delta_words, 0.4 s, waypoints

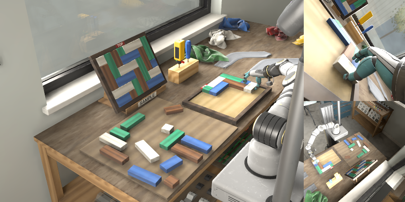R 470 922 1646, -14 95 29, -74 -29 60, 51, tips 13 7 105, 18 70 105, 3 70 105. Base. Camera 959, -2 52 85, 100 3 0

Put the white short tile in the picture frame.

R left 33 up 42 near 23 tipnear 2 cw 3 tipright 1 close 1t500501499i500500500m500501500 B500500500
